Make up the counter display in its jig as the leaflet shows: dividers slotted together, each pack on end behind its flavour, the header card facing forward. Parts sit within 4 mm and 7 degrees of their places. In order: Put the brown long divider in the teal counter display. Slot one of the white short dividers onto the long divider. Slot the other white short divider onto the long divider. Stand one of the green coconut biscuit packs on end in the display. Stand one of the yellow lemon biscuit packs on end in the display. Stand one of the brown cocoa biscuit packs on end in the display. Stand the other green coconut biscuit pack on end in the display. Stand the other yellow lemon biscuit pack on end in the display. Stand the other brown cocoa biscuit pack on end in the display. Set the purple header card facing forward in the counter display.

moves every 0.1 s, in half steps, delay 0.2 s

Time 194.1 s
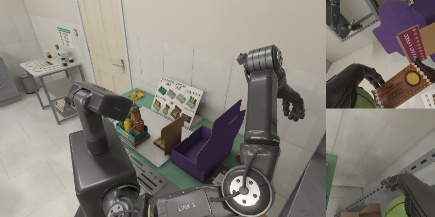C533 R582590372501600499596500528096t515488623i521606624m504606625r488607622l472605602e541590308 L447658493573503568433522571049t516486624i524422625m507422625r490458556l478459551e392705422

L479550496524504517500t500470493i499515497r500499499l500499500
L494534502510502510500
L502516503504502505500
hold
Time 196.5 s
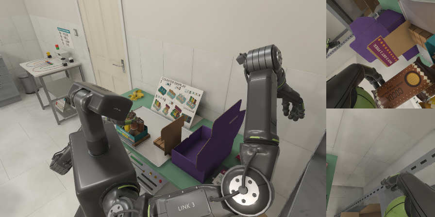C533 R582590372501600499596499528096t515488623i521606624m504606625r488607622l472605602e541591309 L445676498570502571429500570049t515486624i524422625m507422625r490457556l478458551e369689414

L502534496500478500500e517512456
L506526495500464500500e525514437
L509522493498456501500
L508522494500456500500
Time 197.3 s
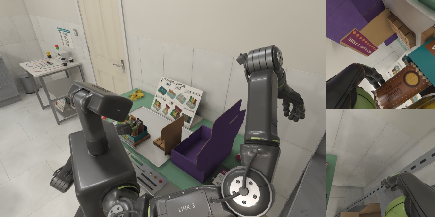C533 R582590372501600500596499528096t515488623i521606624m504606625r488607622l472605602e541590308 L446690497535503594406500535049t514486624i525422625m507422625r490457556l478458551e378693393

L498512501e505504496
L500504500e504502499
Le502500499
Lt504470493
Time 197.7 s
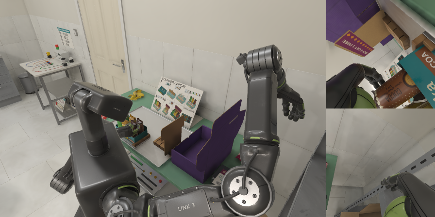C533 R582590372501600500596499528096t515488623i521606624m504606625r488607622l472605602e541590308 L446694498534503594406500534049t514486624i525422625m507422625r490457556l478458551e378693392

hold
hold
L500494500
L500492500
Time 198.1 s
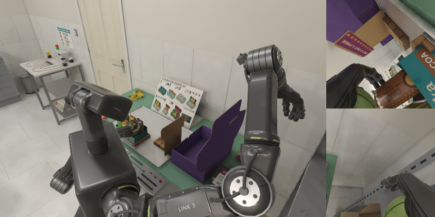C533 R582590372501600500596499528096t515488623i521606624m504606625r488607622l472605602e541590308 L446694497534503594406500534049t515486624i525422625m507422625r490457556l478458551e378693392

L500490500
L500492500
L500494500
hold
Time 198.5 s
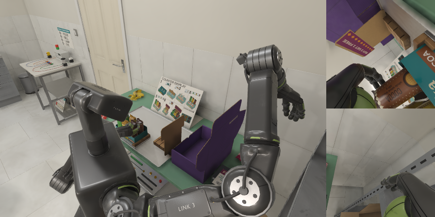C533 R582590372501600500596499528096t515488623i521606624m504606625r488607622l472605602e541590308 L446692498534503594406500534049t515486624i525422625m507422625r490457556l478458551e377693393

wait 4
Lt504470493m499515497
L503498500
hold
hold
L500498500
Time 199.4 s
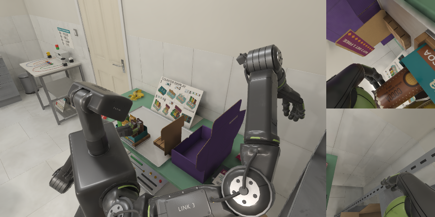C533 R582590372501600500596499528096t515488623i521606624m504606625r488607622l472605602e541590308 L446692498534503594406500534049t515486624i525422625m507422626r490457556l478458551e377693393

hold
L500500500
L500502500
L499504498
L499506498
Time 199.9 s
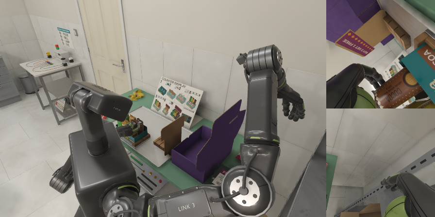C533 R582590372501600500596499528096t515488623i521606624m504606625r488607622l472605602e541590308 L446692498534503594406500534049t515486624i525422625m507422626r490457556l478458551e378693393

L500506500
hold
hold
hold
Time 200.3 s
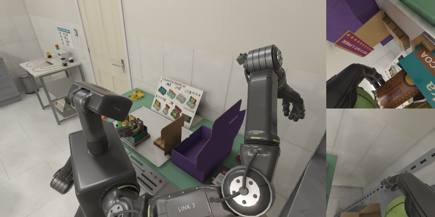C533 R582590372501600500596499528096t515488623i521606624m504606625r488607622l472605602e541590308 L446694498534503594406500534049t515486624i525422625m507422626r490457556l478458551e379693392

hold
L500498497503500498500t505470493i498514497e499500498
L499500496505500496500e504502492
L496500495506500495500e528514483
L498500494509500495500e551524478
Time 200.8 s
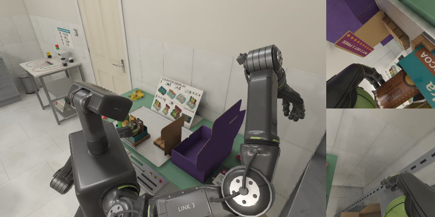C533 R582590372501600500596499528096t515488623i521606624m504606625r488607622l472605602e541591308 L446694497534501594406500534049t516486624i524423625m507423626r490457556l478458551e379693392

L498500494508500497500e561530477
L499502496505500496500e562528482
L499502496e546520487
L500500497502500499500e525510493
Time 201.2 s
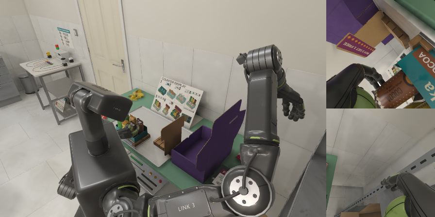C533 R582590372501600500596499528096t515488623i521606624m504606625r488607622l472605602e541590308 L445694496534495594406500534049t516486624i524423625m507423626r490457556l478458551e390699387

Le510504497
hold
hold
hold
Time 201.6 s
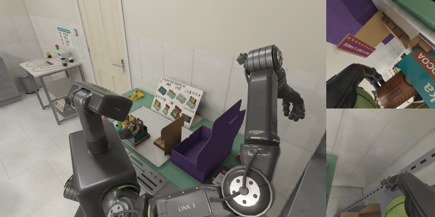C533 R582590372501600500596499528096t515488623i521606624m504606625r488607622l472605602e541590308 L445694496534494594406500534049t516486624i524423625m507423626r490457556l478458551e394700386

R500500500 L500500500
R500506500e498506501 L500506500e502508499
R499508498e498510501 L500508500e502512499
R499504498 L499504498
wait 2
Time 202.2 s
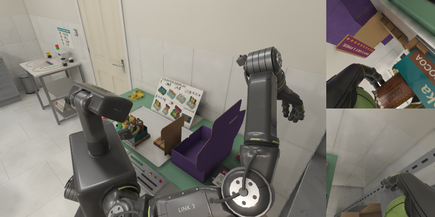C533 R582592372501600499596500528096t515488623i521606624m504606625r488607622l472605602e541592308 L445696496534494594406500534049t516486624i524423625m507423626r490457556l478458551e394702386

Lt503469493i498514498m499514496
hold
Lt502476495i499510498m499511497
Lt501492499i500504499m500504499
Lt500501500i500499500m500499500
Lt500503500i500497500m500497500
Lt500504500i500495500m500495500
Li500494500m500494500r500501504l501502503
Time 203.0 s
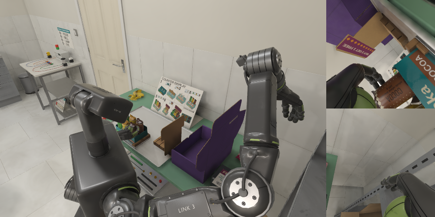C533 R582592372501600500596499528096t515488623i521606624m504606625r488607622l472605602e541592308 L445696496534494594406500534052t516489624i524421625m506422626r490457556l478458551e394702386

Lt499501500i500498500m500497500r500501503l500501503
Lt499499500r500502507l501502505
Lr500501504l500501503
hold
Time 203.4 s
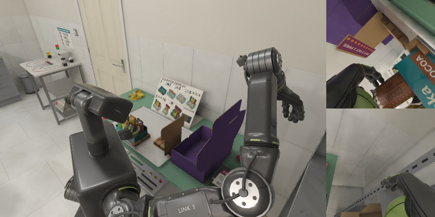C533 R582592372501600500596499528096t515488623i521606624m504606625r488607622l472605602e541592308 L445696496534494594406501534060t516491624i524416625m506416626r490458559l478459553e394702386

Lr500500502l500500502
Lr500500502
L500498500r500500502
Lr500500502l500500502e493496501
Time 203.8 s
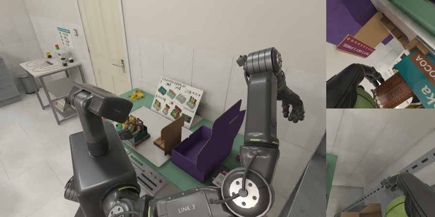C533 R582592372501600500596499528096t515488623i521606624m504606625r488607622l472605602e541592308 L445696496534494594406501534058t515490624i524417625m506416626r490459563l478460557e394702386

L500496500r500500502
L497490500l501500501e486494501
L499480498e475492504
L500464500e459484509
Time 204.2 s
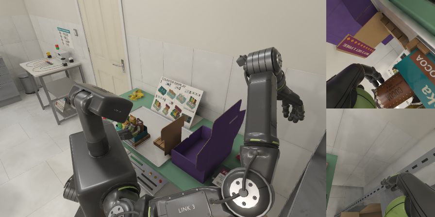C533 R582592372501600500596499528096t515488623i521606624m504606625r488607622l472605602e541592308 L445695496534494594406501534058t515490624i524417625m506416626r490459566l478460559e392701386

L498452501e442472517
L497444500l500501501e428460521
L499442498e433462525
L500454500e456474519
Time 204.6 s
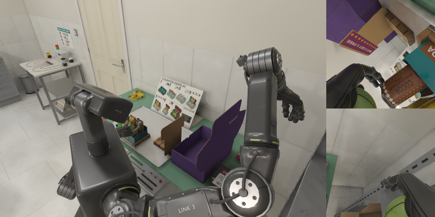C533 R582591372501600500596499528096t515488623i521606624m504606625r488607622l472605602e541592308 L445687496534494594406501534058t515490624i524417625m506416626r490459566l479460559e380695390

L500468500
L500482500
hold
hold
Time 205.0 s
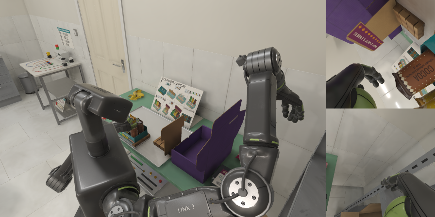C533 R582591372501600500596499528096t515488623i521606624m504606625r488607622l472605602e541592308 L445678496534494594406501534058t515490624i524417625m506416626r490459566l479461560e373691393

hold
L510494497495504497500t500488500i499512500m500512499
L524488491488512491500
L543480487480524488500t500489500i500512500m500513500
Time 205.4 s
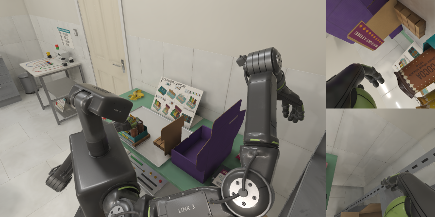C533 R582592372501600500596499528096t515488623i521606624m504606625r488607622l472605602e541592308 L446678496535495594406502535053t515488625i524420625m506419626r490459566l479461560e373691394

L562474482470534485500t500490500i500512500m500512500
L574470477464542487500t500490500i500510500m500511500e456474603
L580468472463546491500t500491500i500505500m500506500e461464622
L582470471462548500500t500496500i500503500m500503500e469450642
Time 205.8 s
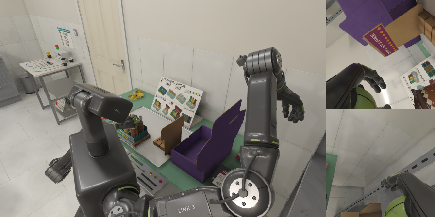C533 R582592372501600500596499528096t515488623i521606624m504606625r488607622l472605602e541592308 L459673491556509583418520553022t515473625i524436625m506436625r490459566l479461560e366687410

L582472471462548510500t500498499m500502500e482440652
L577474472464544518500t501491497i499506499m500506498r500500498l500499498e506440650
L571476474466542524500t500499500i500501500m500501500r500501500l500499500e527440644
L567480478469538532500i500499500m500499500e540426641
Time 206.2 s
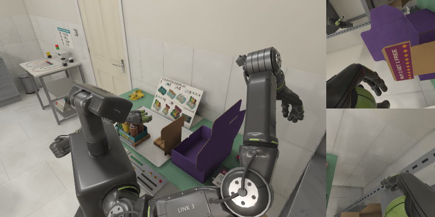C533 R582591372501600499596499528096t515488623i521606624m504606625r488607622l472605602e541592308 L478668484578533553438534571012t516467624i523440625m506440625r490459566l479461560e362675442

L564482480471534538500m500497501r500500501l500500501e557424633
L557482485476528544500
L552482492479522547500
L550480499481514553500
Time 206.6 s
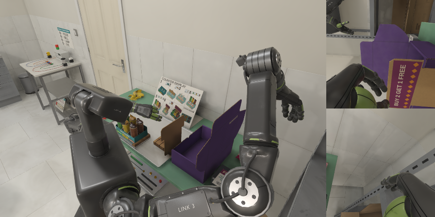C533 R582592372501600499596499528096t515488623i521606624m504606625r488607622l472605602e541592308 L491666480574563522447534578013t515467624i523439625m506439625r490460566l478461560e374658471

L547478504485508555500
L540474509488498556500
L534472514492490555500
L527478512496486544500
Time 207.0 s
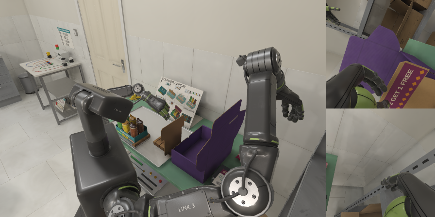C533 R583592372501600499596499528096t515488623i521606624m504606625r488607622l472605602e541592308 L501663481543590508440521577014t515468624i523439625m506439625r490460566l478461560e394633487

L519488508499484534500
L511498501500488520500
L508504497499494508500
L502504496500498503500
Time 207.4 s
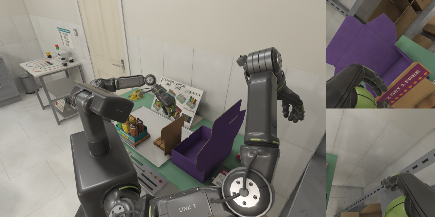C533 R583592372501600499596499528096t515488623i521606624m504606625r488607622l472605602e541592308 L505661483517598509429506571014t515468624i523439625m506439625r490460566l478461560e407619490

hold
hold
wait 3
L499496496
L498496494
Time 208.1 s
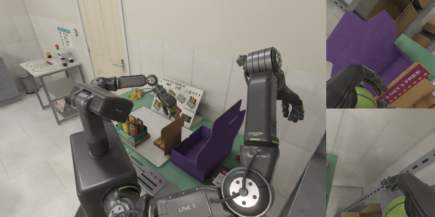C533 R582592372501600499596499528096t515488623i521606624m504606625r488607622l472605602e541592308 L505662483515598509429505570014t515468624i523439625m506439625r490460566l478461560e408619490

hold
hold
hold
L505502491
L512508483
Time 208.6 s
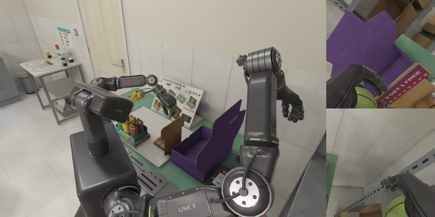C533 R582592372501600499596500528096t515488623i521606624m504606625r488607622l472605602e541592308 L505662482515598509429505570014t515468624i523439625m506439625r490460566l478461560e408619490

L519516475499500498500
L521524471
L514532479
L506534488
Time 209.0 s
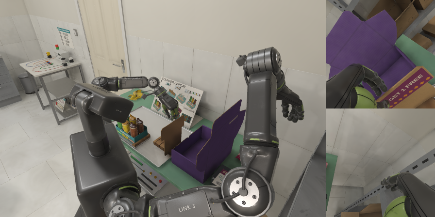C533 R582592372501600499596499528096t515488623i521606624m504606625r488607622l472605602e541592308 L509666478516598508429506570014t515468624i523439625m506439625r490460566l478461560e411618490

L501526494
L500518497
L499508498
hold
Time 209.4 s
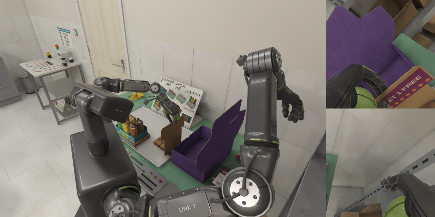C533 R582592372501600499596499528096t515488623i521606624m504606625r488607622l472605602e541592308 L510672477516598508429506570014t515468624i523439625m506439625r490460566l478461560e412619491

hold
Lt500494500i500504500m500505500
hold
Lt500494500i500505500m500505500
Lt500495500i500505500m500505500
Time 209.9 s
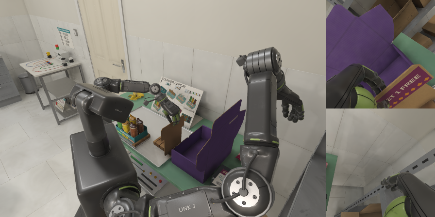C533 R582592372501600499596499528096t515488623i521606624m504606625r488607622l472605602e541592308 L510673477516598508429506570009t515465625i524441625m506441625r490460566l478461560e412619491

Lt500495500i500505500m500505500
Lt500499500i500505500m500501500
Lt500495498i500501499m500502498
Lt500490496i499502498m499504497r500500498l501500498
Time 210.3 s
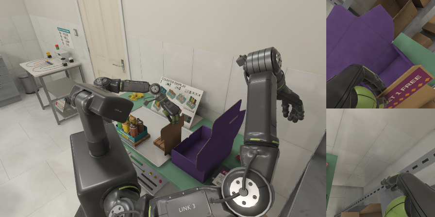C533 R582592372501600499596499528096t515488623i521606624m504606625r488607622l472605602e541592308 L510672477516598508429506570000t515461625i524446626m507446626r490460566l478461560e412619491

Lt501487495i499503498m499505497r500500497
Lt501489496i499504498l501500497
L499494496r500500497
L499486496r500500497l501500498
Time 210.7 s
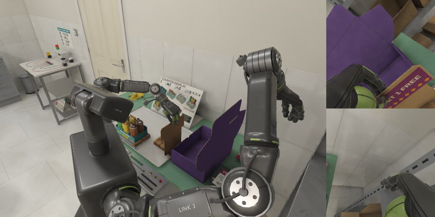C533 R583592372501600499596500528096t515488623i521606624m504606625r488607622l472605602e541592308 L510673477516598508429506570000t515459624i524445625m506446625r490460564l479461558e412619491

L499472498t501490497i499505499r500500497l500500498
L496458501
L492446506502494499500r500500497l500500498
L487440516503484495500
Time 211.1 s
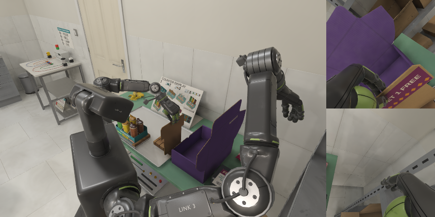C533 R582592372501600499596500528096t515488623i521606624m504606625r488607622l472605602e541592308 L510670477516598508429506570000t515459624i524445625m506446625r490460561l479460556e412618491

L477440526507472489500r500499497l500499498
L468446538509460485500
L459452548509450483500
L449456555508444481500m500505498r499499499l500499498
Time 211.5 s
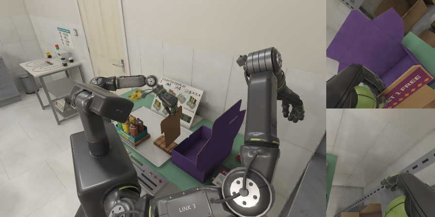C533 R583592372501600499596500528096t515488623i521606624m504606625r488607622l472605602e541592308 L506657482520597514419508558000t515460624i524446626m506446625r490460558l479460553e402621489

L443460560505444481500
L436462564504442482500
L430468566500444487500i499505498r500498499
L425472567495446491500
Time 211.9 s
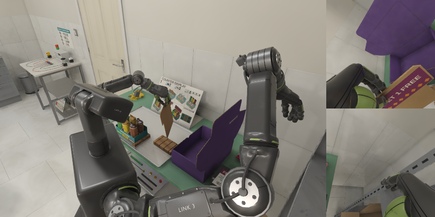C533 R582591372501600499596499528096t515488623i521606624m504606625r488607622l472605602e541592308 L495647496525593528404519522000t515460624i524446626m506446625r490459557l478459551e390639486

L421476568493448495500e479540483
L418480567490450500500
L418486564485450507500
L423488563483450511500
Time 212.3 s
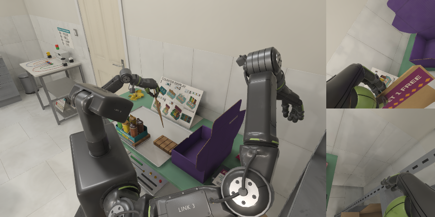C533 R582592372501600499596500528096t515488623i521606624m504606625r488607622l472605602e541592308 L479642511519592533405526482000t515460624i524446625m506446625r490457556l478459551e386649482

L429492559481450518500
L440496550480452523500
L456502537483458526500
L474508525484464525500
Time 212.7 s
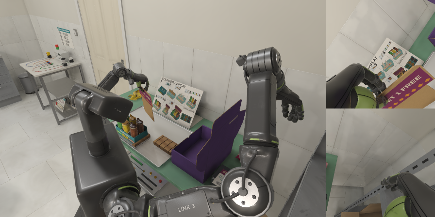C533 R582592372501600499596499528096t515488623i521606624m504606625r488607622l472605602e541592308 L462641525500597523417513446000t515460624i524446625m506446625r490457556l478459551e388645483

L487510513489474521500
L495510504494488512500
L497508500499496506500
L498502497
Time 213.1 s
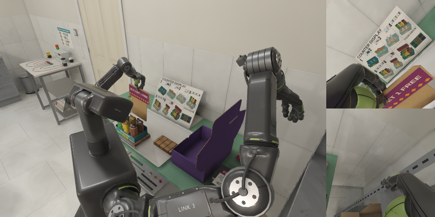C533 R583592372501600499596500528096t515488623i521606624m504606625r488607622l472605602e541592308 L456643530481597511432495427000t515460624i524446625m506446625r490457556l478459551e390637485

hold
hold
hold
L495500494
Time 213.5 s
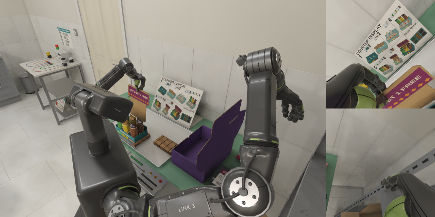C533 R582591372501600499596499528096t515488623i521606624m504606625r488607622l472605602e541592308 L456644530479597511432494427000t515460624i524446625m506446625r490457556l478459551e390637485

L489504489
L484506482502500499500
L482508481
L485506484
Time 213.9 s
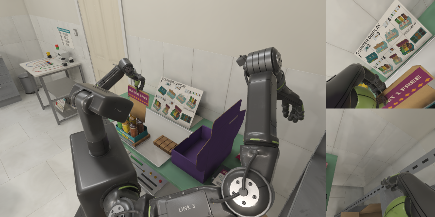C533 R583592372501600499596500528096t515488623i521606624m504606625r488607622l472605602e541592308 L455645528479597511432494427000t515460624i524446625m506446625r490457556l478459551e389640485

L491502489
hold
hold
hold
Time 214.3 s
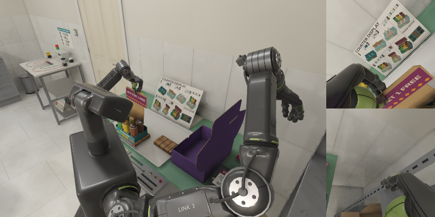C533 R582592372501600499596499528096t515488623i521606624m504606625r488607622l472605602e541592308 L452647526480597512432495427000t515460624i524446625m506446625r490457556l478459551e388643484

hold
L498496497
L498498497
L499502498
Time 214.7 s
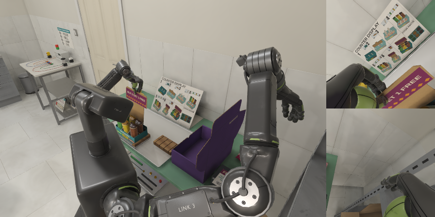C533 R582592372501600499596500528096t515488623i521606624m504606625r488607622l472605602e541592308 L452647526480597511432494427000t515460624i524446625m506446625r490457556l478459551e388643484

L499508498
L498514497500500497500
L496516495
L493512491506500495500
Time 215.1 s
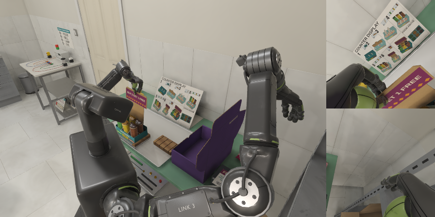C533 R582592372501600499596499528096t515488623i521606624m504606625r488607622l472605602e541592308 L452648526480597511432495427000t515460624i524446625m506446625r490457556l478459551e387645483

L489506486509500493500
L485502484510500490500t502490496i498506497
L486502486509500493500e484532482
L491508489506500495500
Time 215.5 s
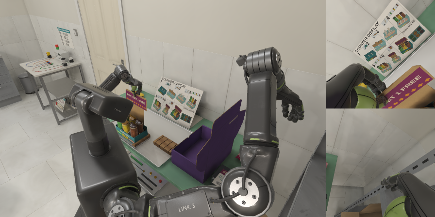C533 R582592372501600499596500528096t515488623i521606624m504606625r488607622l472605602e541592308 L451651525484598516432501427000t515460624i524446625m506446625r490457556l478459551e385652480

L497514492
L501518494
L501518494
L501514494500500500500i499505499
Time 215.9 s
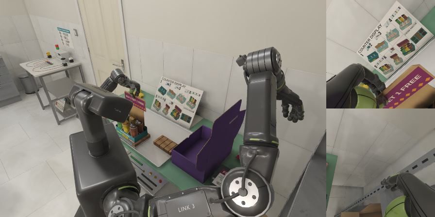C533 R582592372501600499596499528096t515488623i521606624m504606625r488607622l472605602e541592308 L449654523488597519432506427000t515460624i523446625m506446625r490457556l478459551e383656478

L501510494
hold
hold
hold
